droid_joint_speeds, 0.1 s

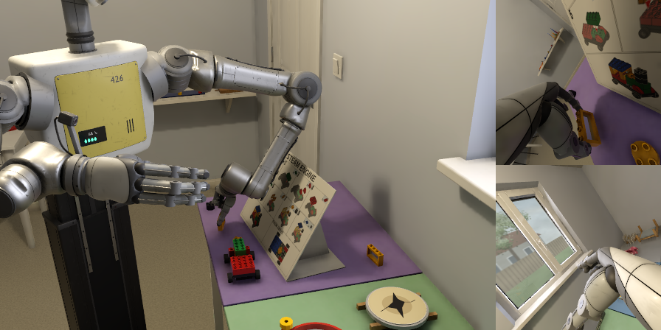R joints 34 48 -9 111 -112 41 -109, 636 -120 555, 22 94 -25, 97 -18 17, 104, tips 9 -10 133, 25 112 135, 7 113 135, -11 113 131. L joints 48 70 -122 118 -107 59 18, 82 373 58, -23 -25 -94, 78 -62 -3, 37, tips 12 -12 134, 25 -84 136, 7 -47 73, -11 -44 65. Torso joints 829. Base. Camera 1247 -518 879, -69 60 -40, 67 74 -4

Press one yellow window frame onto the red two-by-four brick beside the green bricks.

[0.00, 0.00, 0.00, 0.00, 0.00, 0.00, 0.00, 0.00, 0.000, 0.000, 0.000, 0.000, 0.000, 0.000, 0.000, 0.000, 0.000, 0.000, 0.000, 0.000, 0.25, 0.54, 0.05, 0.34, 0.51, 0.08, -0.33, 0.78, 0.012, 0.006, 0.001, 0.000, 0.000, 0.000, 0.000, 0.000, 0.000, 0.000, 0.000, -0.009, -0.001, 0.000, 0.000, 0.00]
